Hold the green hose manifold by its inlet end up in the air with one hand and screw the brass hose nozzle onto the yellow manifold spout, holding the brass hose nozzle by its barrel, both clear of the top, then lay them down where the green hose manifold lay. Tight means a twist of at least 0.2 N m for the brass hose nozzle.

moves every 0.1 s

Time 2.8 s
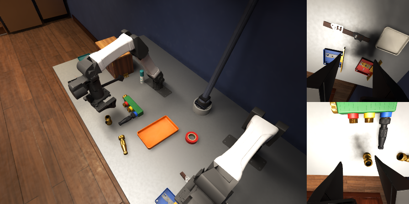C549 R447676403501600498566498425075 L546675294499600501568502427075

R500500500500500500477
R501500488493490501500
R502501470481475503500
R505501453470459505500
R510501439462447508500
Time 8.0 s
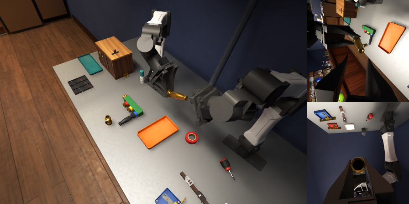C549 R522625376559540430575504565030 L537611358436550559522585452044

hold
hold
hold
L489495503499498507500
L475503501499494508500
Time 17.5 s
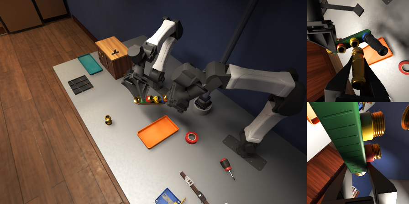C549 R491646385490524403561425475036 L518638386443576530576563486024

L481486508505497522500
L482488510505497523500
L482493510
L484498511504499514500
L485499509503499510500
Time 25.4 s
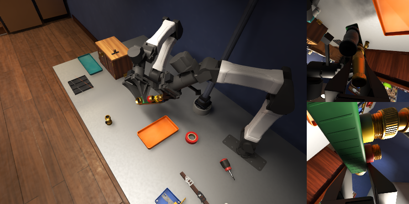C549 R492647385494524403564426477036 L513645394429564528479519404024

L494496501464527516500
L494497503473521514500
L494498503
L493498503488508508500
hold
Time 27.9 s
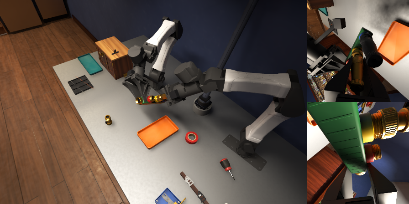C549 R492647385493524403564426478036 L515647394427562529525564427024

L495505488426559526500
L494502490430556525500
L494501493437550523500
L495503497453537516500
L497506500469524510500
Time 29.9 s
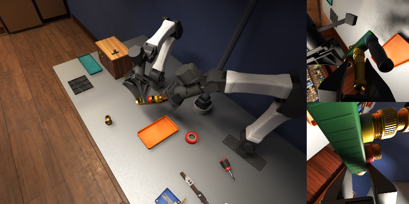C549 R492647385494524403564427478036 L515645395427562529553578466037

L503496501525481493484
L503503499497502501500
L503510497473521507500
L503513494454537514500
L502514491440549519496
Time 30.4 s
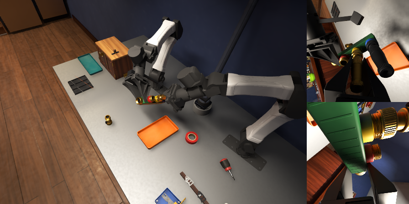C549 R492647385494524403564426478036 L515646395427562529555578471024

L500512488431556522500
L498510487427559524500
L497507487425560525500
L495504488426559526500
L494502491430556525500
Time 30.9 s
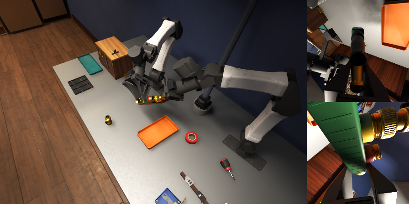C549 R492647385493524403563426477036 L515647394428563529496538408024

L494501494438550523500
L495503499455537516500
L497505504475520508513
L500499508502500498500
L502491512527481490500
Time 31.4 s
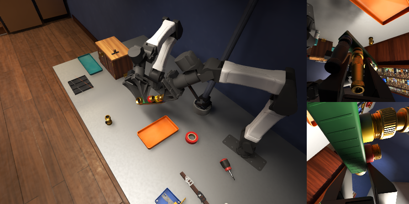C549 R492647385494524403564426478036 L515648394428563528456490411037

L501484512547465484500
L499480512562454480500
L497479510570447477500
L496478509574443476500
L496478506576442475500
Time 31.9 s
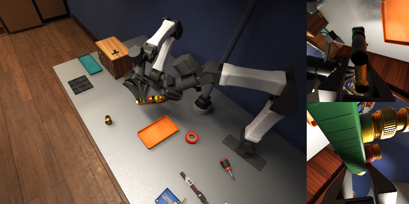C549 R492647385494524403564426478036 L514646395427562529504546411037

L497480504576442475500
L498483502572446476500
L499486500564451479500
L501491501
L503495501525481493484
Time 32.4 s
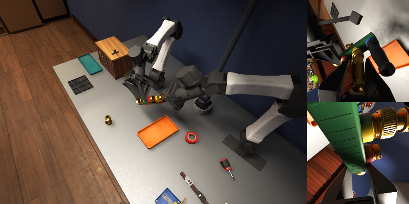C549 R492647385494524403564426478036 L515645395427562528559578479037

L503503500498502501500
L503510498474521507500
L503514494454537513500
L502514491439549518500
L500512489431556522496
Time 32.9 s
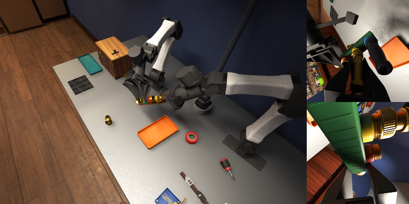C549 R492647385493524403564426478036 L515646395427562529548576457024

L499510488427560524500
L496508488425561525500
L494505488426560525500
L493502491431556525500
L493501494438550522500
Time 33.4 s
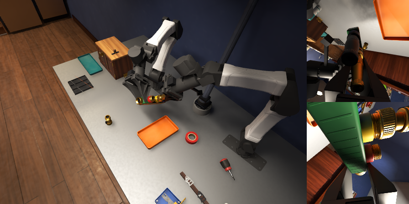C549 R492647385493524403563426477036 L515647394428563529482523404024

L495503498454537517500
L496506502470524510500
L497507503
hold
hold
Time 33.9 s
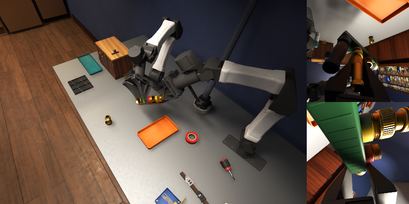C549 R492647385493524403564426478036 L515648393428563528453485413024

L498502509514490494513
L499497514533477488500
L500490516551463482500
L499483514564453479500
L498479511571446476500
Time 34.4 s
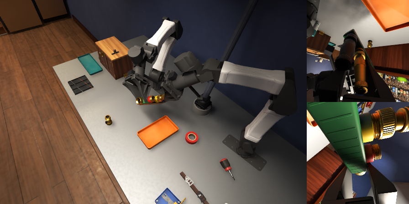C549 R492647385494524403564426478036 L515648395428563529475515404037

L496477510575442475500
L497478507577441474500
L497480504577441474500
L498483503573445475500
L499486500565451478500
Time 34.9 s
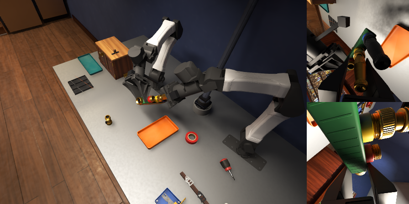C549 R492647385494524403564426478036 L515646395427562529543574449037

L501489501546465485500
L504494501525481493484
L503501500498502501500
L504510498474521507500
L503513495454537514500
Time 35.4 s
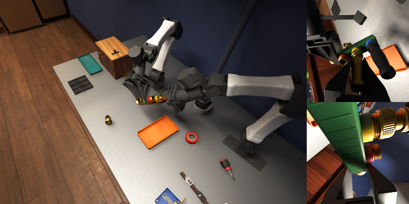C549 R492647385494524403564426478036 L515646395427562529560578482024

L502514492440549519496
L500512490431556522500
L499510488427559525500
L496507488426560526500
L494504489427560526500
